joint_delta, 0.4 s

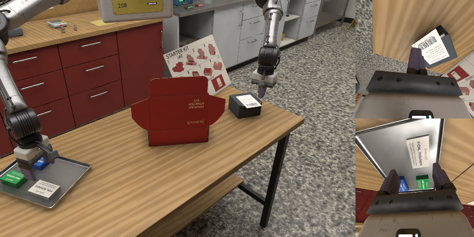R joints 71 52 -116 72 91 -48 -29, 508 -444 97, -1 1 -100, 78 -62 -1, 76. L joints 44 77 -85 104 68 -55 -17, 353 473 139, 0 0 -100, -78 -63 0, 0. Torso joints 529. Base. Camera 1335 -241 740, -80 26 -53, 31 95 0

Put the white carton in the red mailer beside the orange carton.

R486490512459516503466500 B500500500
